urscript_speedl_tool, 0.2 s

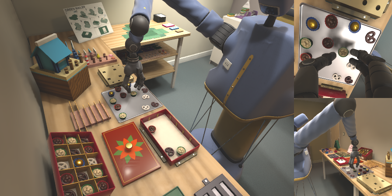R -51 614 804, 1 100 -1, 72 0 70, 39, tips 0 -31 177, 15 30 178, -15 30 178. Base. Camera 674, 3 65 76, 100 -5 0

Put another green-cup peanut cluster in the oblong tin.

speedl(in_tool([0.002, 0.000, 0.100, 0.00, 0.00, 0.00]), a=5)
rq_move(188)
set_thumb([0.000, 0.000, 0.000])
set_index([0.000, 0.000, 0.000])
set_middle([0.000, 0.000, 0.000])
set_base([0.000, 0.000, 0.00])
